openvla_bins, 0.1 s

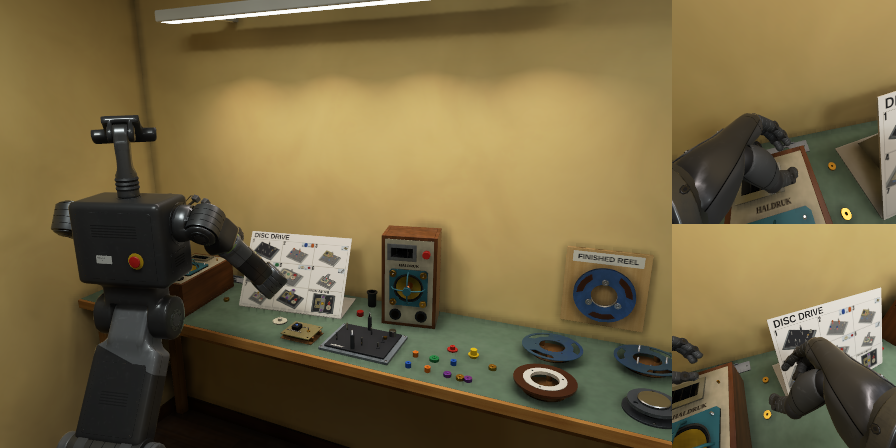R -407 82 1978, -28 63 72, 88 -14 46, 25, tips 15 19 124, 15 74 125, 7 44 74, -10 40 66, -21 39 59. L -510 61 2139, 46 88 11, -30 27 -92, 33, tips 15 -23 124, 24 -71 125, 6 -71 125, -10 -40 66, -21 -39 59. Base. Camera 836, -2 -96 -26

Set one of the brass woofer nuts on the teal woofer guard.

147 128 123 126 132 129 66 128 128 128 128 128 128 128 128 128 128 128 128 128 128 128 143 133 127 133 132 140 90 128 128 128 128 128 128 128 128 128 128 128 128 128 128 128 128 128 128
